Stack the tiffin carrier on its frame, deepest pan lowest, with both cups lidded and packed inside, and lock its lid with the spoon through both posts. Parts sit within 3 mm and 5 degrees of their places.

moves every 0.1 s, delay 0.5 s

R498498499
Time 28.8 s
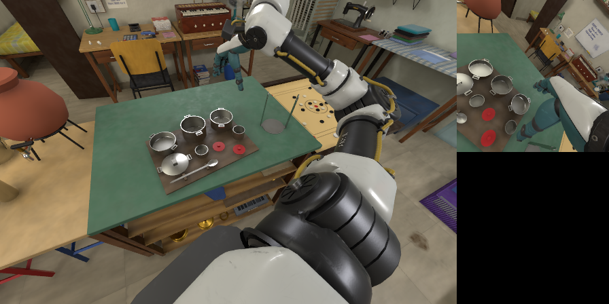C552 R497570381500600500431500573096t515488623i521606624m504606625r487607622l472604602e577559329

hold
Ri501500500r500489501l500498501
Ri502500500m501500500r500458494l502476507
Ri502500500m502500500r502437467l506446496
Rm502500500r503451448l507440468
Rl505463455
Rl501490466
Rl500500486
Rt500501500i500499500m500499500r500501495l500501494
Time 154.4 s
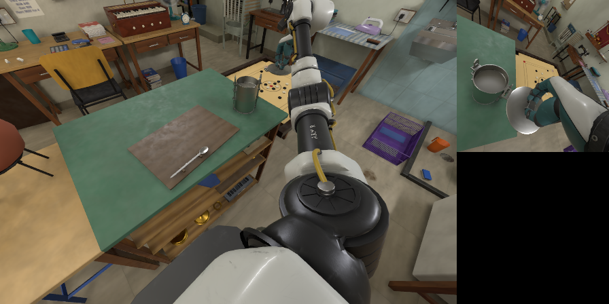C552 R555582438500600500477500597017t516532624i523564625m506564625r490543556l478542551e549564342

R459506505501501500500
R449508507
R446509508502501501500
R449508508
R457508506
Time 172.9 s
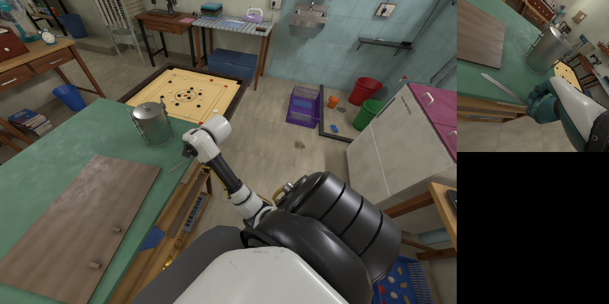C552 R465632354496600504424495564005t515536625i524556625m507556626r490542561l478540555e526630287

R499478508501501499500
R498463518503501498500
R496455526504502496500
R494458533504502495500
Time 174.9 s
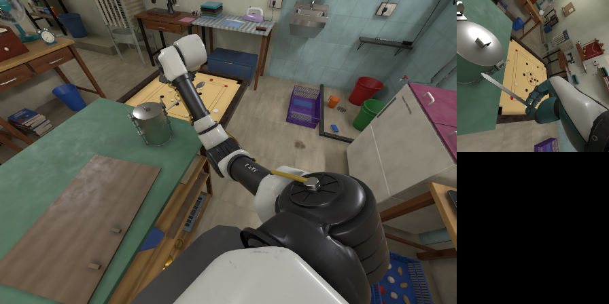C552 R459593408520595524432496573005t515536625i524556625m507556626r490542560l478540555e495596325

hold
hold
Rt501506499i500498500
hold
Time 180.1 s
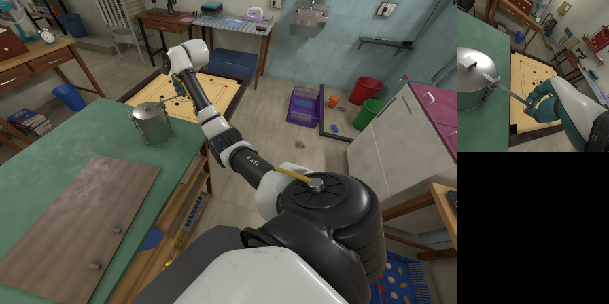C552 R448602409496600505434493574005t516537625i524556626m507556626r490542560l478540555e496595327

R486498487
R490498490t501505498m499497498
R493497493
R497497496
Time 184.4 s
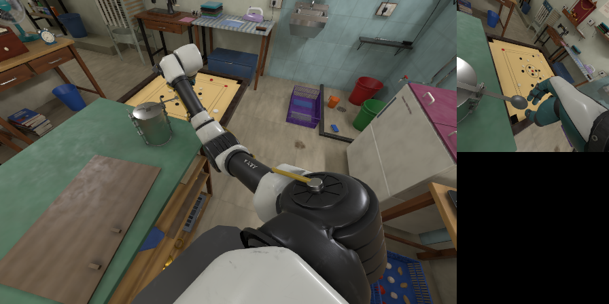C552 R452605413498600505461495592016t515531624i524563625m506562626r490540566l479539560e494596325

R498497497
R496497495
R492496492
R490496489
R489496488
R490497489
R492497491
R493497493
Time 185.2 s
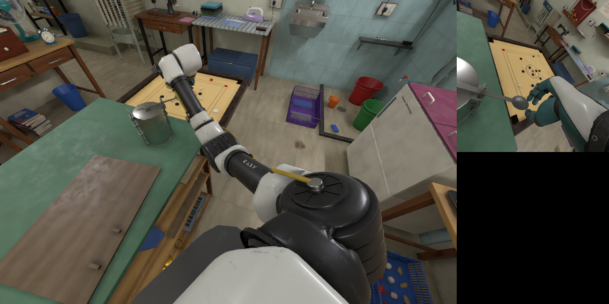C552 R451605412498600505461495592016t515531624i524563625m506562626r490540566l479539560e493596325

R496497495
hold
R499496498
R499494498
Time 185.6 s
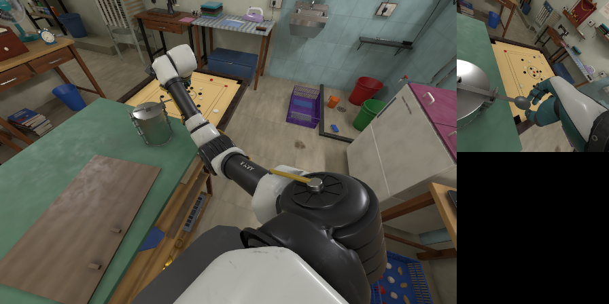C552 R447604408498600505461495592016t515531624i524563625m506562626r490540566l479539560e490597323

R499492498
R500492497
R500493497
R500494498i499499501
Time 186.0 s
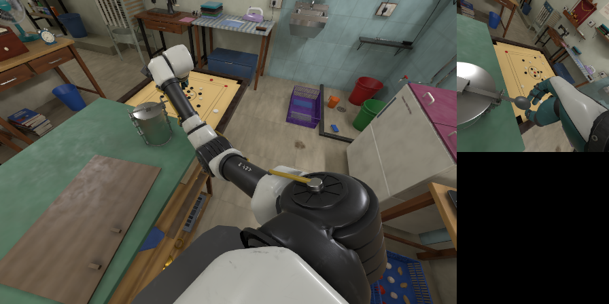C552 R446604407498600505461495592016t515531624i524563625m506562626r490540566l479539560e489597322

R499495498
R499498498i500499500
R498501497
R497503496
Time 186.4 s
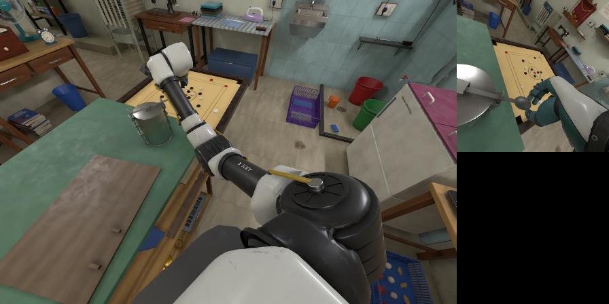C552 R445602407498600505461495592017t515531624i524563625m506562626r490540566l479539560e489596322

R497503496
R497503496
hold
hold
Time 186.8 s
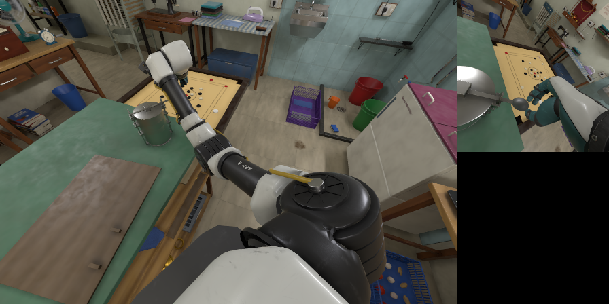C552 R445601407498600505461495592016t515531624i524562626m506562626r490540566l479539560e488596322

hold
hold
hold
R499498498
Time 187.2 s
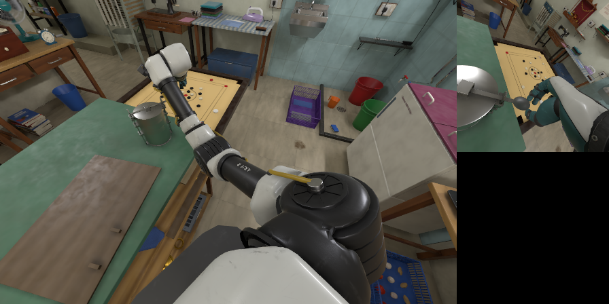C552 R444603406498600505461495592016t515531624i524562626m506562626r490540566l479539560e488596321

R498498497
R496498495
R495498494
R494498494
R494498494
R495498495
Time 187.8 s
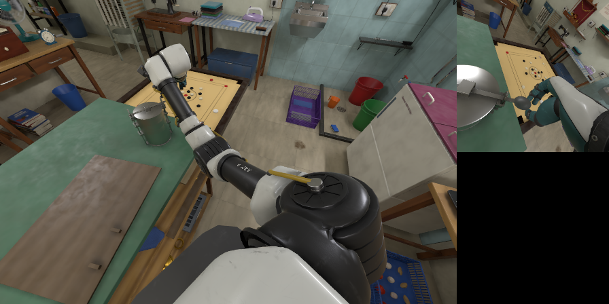C552 R444603406498600505461495592016t515531624i524562625m506562626r490540566l479539560e488596321

R497498496501499500500
hold
hold
hold
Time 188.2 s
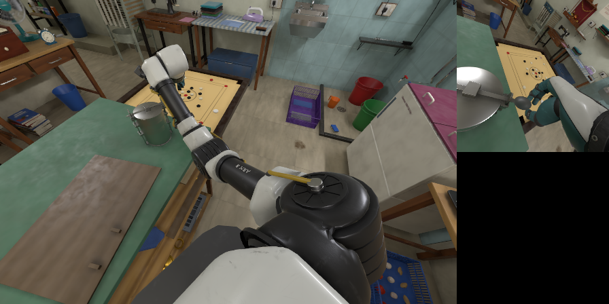C552 R442603404498600505461495592016t515531624i524562625m506562626r490540566l479539560e486597320

R505497503t500493500i500508500m500508500
R511494507
R514482510t500494500
R513469509
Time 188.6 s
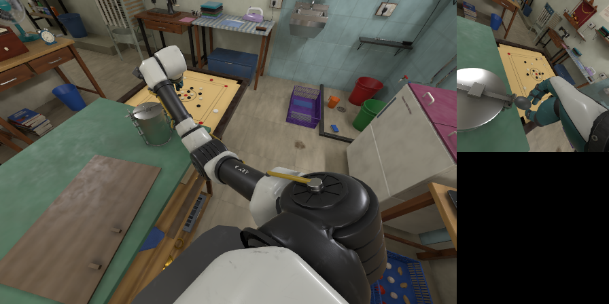C552 R441603403498600505460494592016t515531624i524562625m506562626r490540566l479539560e486597319

R511455508
R509449506
R507455504
R505469502
R503484500
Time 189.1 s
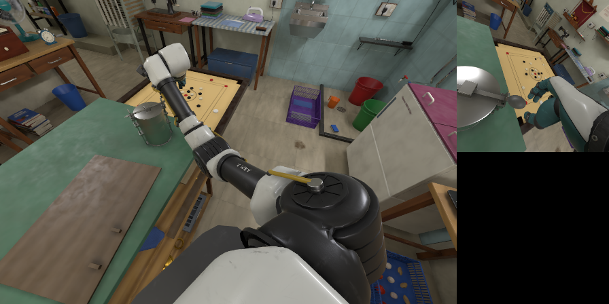C552 R445600406498600505460494592031t515524625i524570625m506570626r490540566l479539560e488594323

hold
hold
hold
hold
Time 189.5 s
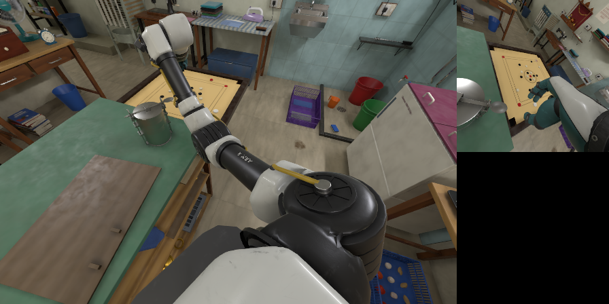C552 R448583409498600505460494592031t515524624i524570625m506570626r490540566l479539560e487584328

hold
hold
hold
hold
